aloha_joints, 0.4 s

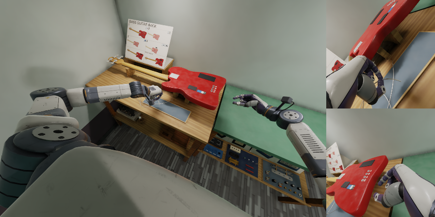R joints 45 41 -48 72 118 -37 7, 671 -162 969, -4 91 -41, 100 4 0, 10, tips 15 29 125, 16 65 125, 6 44 74, -10 40 66, -21 39 59. L joints 40 66 -62 108 37 -36 32, 555 288 879, 21 2 -98, -90 40 -19, 0, tips 17 -39 107, 19 -50 108, 6 -45 66, -10 -41 59, -22 -41 54. Torso joints 738. Base. Head 26 53. Camera 116 33 1441, 54 26 -80, 44 -90 0
[0.699, 1.148, -1.089, 1.893, 0.640, -0.630, 0.559, 0.00, 0.017, -0.039, 0.107, 0.019, -0.050, 0.108, 0.006, -0.045, 0.066, -0.010, -0.041, 0.059, -0.022, -0.041, 0.054, 0.788, 0.719, -0.840, 1.251, 2.066, -0.647, 0.126, 0.10, 0.015, 0.029, 0.125, 0.016, 0.065, 0.125, 0.006, 0.044, 0.074, -0.010, 0.040, 0.066, -0.021, 0.039, 0.059, 0.738, 0.000, 0.000, 0.000, 0.453, 0.925]

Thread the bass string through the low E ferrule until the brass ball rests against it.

[0.707, 1.093, -1.111, 2.040, 0.495, -0.719, 0.625, 0.00, 0.018, -0.043, 0.105, 0.020, -0.046, 0.106, 0.006, -0.045, 0.066, -0.010, -0.041, 0.060, -0.021, -0.040, 0.054, 0.789, 0.720, -0.841, 1.252, 2.065, -0.646, 0.128, 0.11, 0.015, 0.029, 0.125, 0.015, 0.064, 0.126, 0.006, 0.044, 0.074, -0.010, 0.040, 0.066, -0.021, 0.039, 0.059, 0.737, 0.000, 0.000, 0.000, 0.451, 0.925]
